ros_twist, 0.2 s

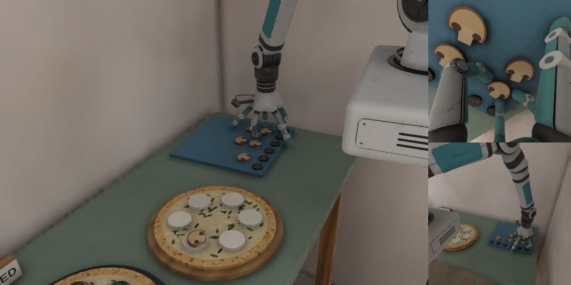R 474 -358 11, 0 0 -100, -26 -97 0, 47, tips 0 -32 132, 111 -36 131, 18 26 132, -18 26 132, -113 -36 129. Base. Camera 107 694 574, 41 -78 -47, -89 -44 -5

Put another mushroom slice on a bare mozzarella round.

twist: {linear: {x: 0.000, y: -0.002, z: -0.001}, angular: {x: 0.00, y: 0.00, z: 0.00}}
gripper: {position: 0.040}
thumb: {thumb_x: 0.000, thumb_y: 0.021, thumb_z: 0.000}
index: {index_x: 0.000, index_y: 0.000, index_z: 0.000}
middle: {middle_x: -0.013, middle_y: -0.017, middle_z: -0.002}
ring: {ring_x: 0.016, ring_y: -0.018, ring_z: -0.002}
little: {little_x: 0.000, little_y: 0.000, little_z: 0.000}
cmd_vel: {linear: {x: 0.000, y: 0.000}, angular: {z: 0.00}}
